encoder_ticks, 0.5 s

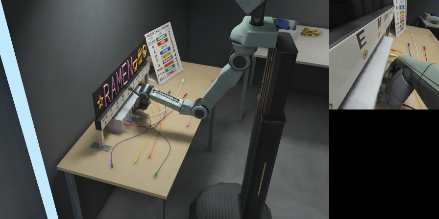R joints 13 21 84 -27 -87 103, 673 -224 898, 46 6 -89, -31 -92 -23, 8, tips 21 37 128, 23 76 131, 8 52 89, -14 48 79. Torso joints 718. Base. Camera 323 1687 2305, 7 -81 -59, -100 -9 0
2196,2291,3003,1743,1063,3222,8,21,37,128,23,76,131,8,52,89,-14,48,79,718,0,0,2048

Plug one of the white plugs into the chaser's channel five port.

2197,2279,3021,1744,1063,3222,8,23,37,129,23,77,130,8,53,90,-14,48,80,718,0,0,2048
